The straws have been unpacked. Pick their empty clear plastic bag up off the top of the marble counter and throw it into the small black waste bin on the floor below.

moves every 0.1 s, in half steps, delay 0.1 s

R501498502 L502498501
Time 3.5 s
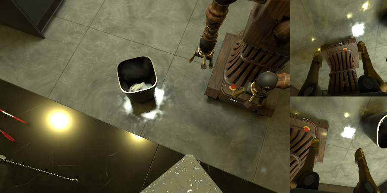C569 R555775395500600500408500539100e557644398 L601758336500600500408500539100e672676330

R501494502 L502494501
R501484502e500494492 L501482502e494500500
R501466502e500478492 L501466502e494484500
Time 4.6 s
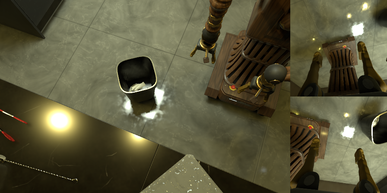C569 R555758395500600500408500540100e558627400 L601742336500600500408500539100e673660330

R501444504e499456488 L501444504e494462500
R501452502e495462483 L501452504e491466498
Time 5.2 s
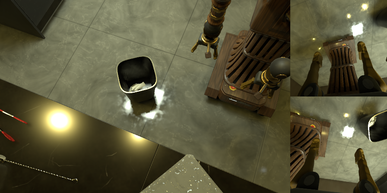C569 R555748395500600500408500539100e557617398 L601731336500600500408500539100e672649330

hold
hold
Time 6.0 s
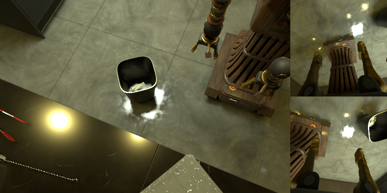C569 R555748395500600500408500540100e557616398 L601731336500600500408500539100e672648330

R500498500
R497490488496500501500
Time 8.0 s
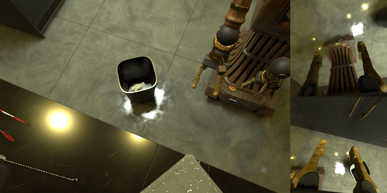C569 R539698325472574439409500541067e577599406 L601731336500600500408500539100e672648330

R474406379463502516495
R474408379463502516500
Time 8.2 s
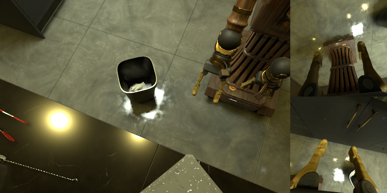C569 R537691315469567432409499542063e579600404 L601731336500600500408500539100e672648330

R473410377462500519495
R471414375460500519500
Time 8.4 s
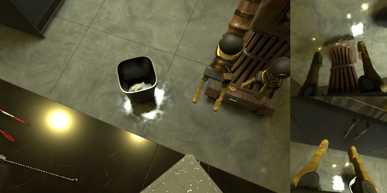C569 R535684305466559427409500542058e580601401 L601731336500600500408500539100e672648330

R469418378458500520500
R467426378463500516500
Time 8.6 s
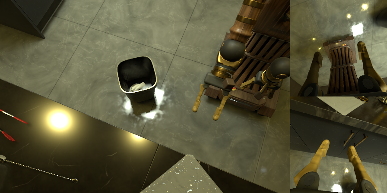C569 R533677295463549421409500542053e580604398 L601731336500600500408500539100e673648330

R466436381471500514500
R462452382478500510500
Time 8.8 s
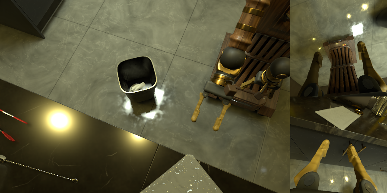C569 R531671285461539416409500542053e580608393 L601731336500600500408500539100e673648330

R457468385484502509500
R457486395486502508500
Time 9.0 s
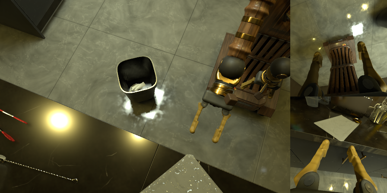C569 R528667276460532414409500542053e579613388 L601731336500600500408500539100e673648330

R459498409488502507500
R465502433489502505500
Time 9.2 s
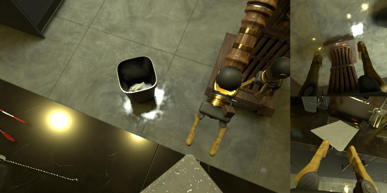C569 R524665266459528413410500543053e578622382 L601731336500600500408500539100e673648330

R475504455
R492504477495500503500
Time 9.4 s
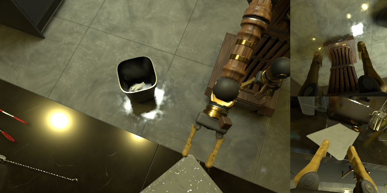C569 R521665259458525413410500544053e576631377 L601731336500600500408500539100e673648330

R501504496
hold
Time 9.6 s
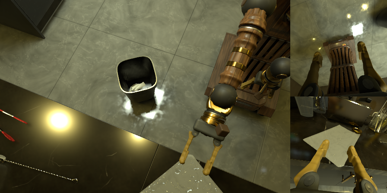C569 R519665255458524413410500544053e575639375 L601731336500600500408500539100e673648330

hold
hold
